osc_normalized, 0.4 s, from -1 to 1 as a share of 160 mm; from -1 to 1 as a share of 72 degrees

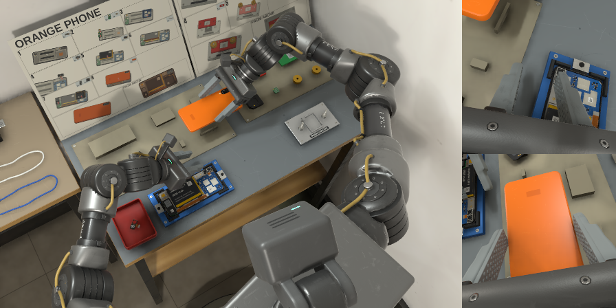R 560 -336 84, 17 74 -65, 97 -23 0, 76. L 486 -199 48, -9 -76 -65, -99 11 0, 38. Base. Camera 74 153 1217, 28 -34 -90, -70 -71 5

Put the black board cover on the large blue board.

[0.000, 0.000, 0.000, 0.000, 0.000, 0.000, -0.20, 0.377, 0.367, -0.018, 0.018, 0.003, 0.217, -0.17, 0.000, 0.000, 0.000]
